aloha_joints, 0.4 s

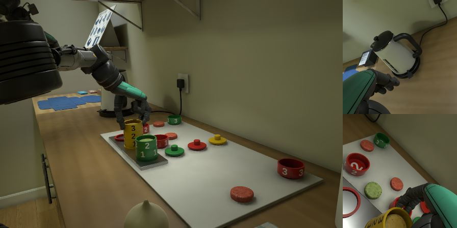R joints 44 103 -28 132 70 -68 62, 430 -365 96, 1 -1 -100, 94 -35 1, 49, tips 14 15 124, 24 79 125, 6 79 124, -11 42 56, -22 42 51. L joints 121 29 -73 107 80 -103 75, 450 23 273, 0 0 -100, -100 0 0, 96, tips 15 12 123, 21 -106 124, 4 -106 125, -13 -107 122, -28 -104 102. Torso joints 223. Base. Camera -148 -856 305, 83 51 -24, 51 -86 -4
[2.109, 0.504, -1.273, 1.860, 1.400, -1.796, 1.303, 1.00, 0.015, 0.012, 0.123, 0.021, -0.106, 0.124, 0.004, -0.106, 0.125, -0.013, -0.107, 0.122, -0.028, -0.104, 0.102, 0.761, 1.803, -0.496, 2.311, 1.226, -1.192, 1.087, 0.51, 0.014, 0.015, 0.124, 0.024, 0.079, 0.125, 0.006, 0.079, 0.124, -0.011, 0.042, 0.056, -0.022, 0.042, 0.051, 0.223, 0.000, 0.000, 0.000]

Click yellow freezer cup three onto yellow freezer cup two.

[2.113, 0.499, -1.273, 1.853, 1.401, -1.798, 1.301, 1.00, 0.015, 0.012, 0.123, 0.021, -0.106, 0.124, 0.004, -0.106, 0.125, -0.013, -0.107, 0.122, -0.028, -0.104, 0.102, 0.757, 1.796, -0.491, 2.309, 1.234, -1.209, 1.080, 0.35, 0.020, 0.060, 0.108, 0.021, 0.055, 0.119, 0.006, 0.056, 0.118, -0.011, 0.043, 0.056, -0.021, 0.041, 0.051, 0.222, 0.000, 0.000, 0.000]
